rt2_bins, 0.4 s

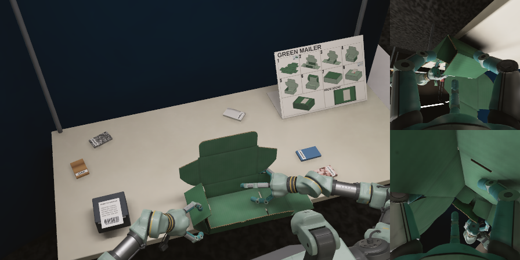R 558 -113 64, 59 72 -37, -81 57 -18, 96, tips 0 -56 146, 49 28 147, -49 28 147. L 467 148 103, 27 -65 -71, 57 70 -42, 80, tips 0 48 147, 42 -24 146, -42 -24 146. Base. Camera -369 395 1409, 67 -22 -70, -35 -94 -4

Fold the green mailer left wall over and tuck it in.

0 128 128 128 128 128 128 64 128 128 129 128 128 128 128 128 128 126 131 120 120 129 132 110 128 128 128 128 128 128 128 128 128 128 128 128
